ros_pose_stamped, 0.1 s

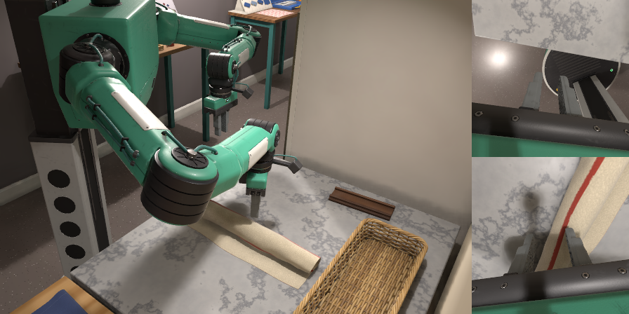R 451 -235 77, 0 0 -100, -10 -99 0, 43. L 346 75 139, 2 1 -100, -58 -82 -2, 22. Camera 399 -1082 726, 0 86 -51, 100 2 3
right_pose: {position: {x: 0.4510, y: -0.2347, z: 0.0774}, orientation: {x: -0.999, y: 0.052, z: 0.001, w: 0.001}}
right_gripper: {position: 0.0426}
left_pose: {position: {x: 0.3459, y: 0.0746, z: 0.1393}, orientation: {x: -0.953, y: 0.304, z: -0.007, w: 0.008}}
left_gripper: {position: 0.0225}

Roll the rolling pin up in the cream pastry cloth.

right_pose: {position: {x: 0.4538, y: -0.2315, z: 0.0734}, orientation: {x: -0.998, y: 0.056, z: 0.002, w: 0.001}}
left_pose: {position: {x: 0.3461, y: 0.0752, z: 0.1387}, orientation: {x: -0.953, y: 0.304, z: -0.007, w: 0.008}}
